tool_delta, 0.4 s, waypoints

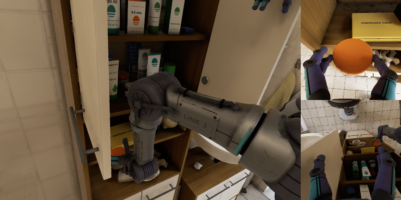R 257 -9 422, -1 100 0, -87 -1 -49, 83, tips 0 -50 96, 8 49 97, -8 49 97. L -65 481 448, -47 53 70, 86 9 50, 67, tips 0 40 95, 8 -43 97, -8 -33 98. Camera 1567, 4 49 87, 100 -9 0

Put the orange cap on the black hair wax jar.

R500500500 L500509483500501499485t500492501i500500500m500513500
